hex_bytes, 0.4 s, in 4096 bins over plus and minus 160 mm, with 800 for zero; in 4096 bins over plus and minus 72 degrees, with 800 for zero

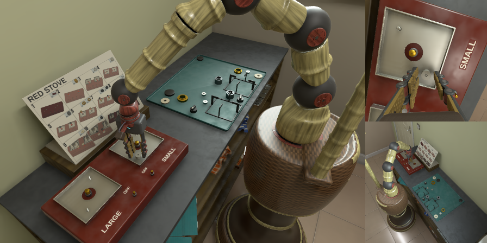R -183 708 613, 0 100 0, 97 0 -24, 37. Base. Camera 816, -1 67 74, 100 2 0

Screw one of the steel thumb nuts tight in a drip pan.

7FB8037FF80180328EB8B800800800
